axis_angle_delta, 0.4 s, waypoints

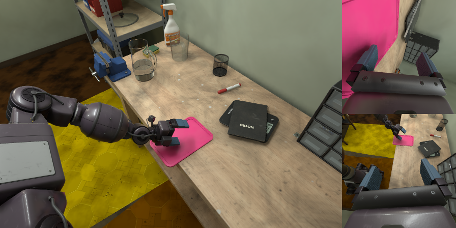R 610 -80 1296, -11 89 -45, 97 20 16, 94. L 583 461 953, 88 -26 -41, 39 -12 91, 94. Camera 306 33 1632, 33 58 -74, 82 -56 -7

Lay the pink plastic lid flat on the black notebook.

right position: -0.1 0.0 0.1; rotation: -0.16 -0.98 -0.11 0.1
left position: -11.6 0.3 -0.6; rotation: -0.17 -0.72 0.67 21.3
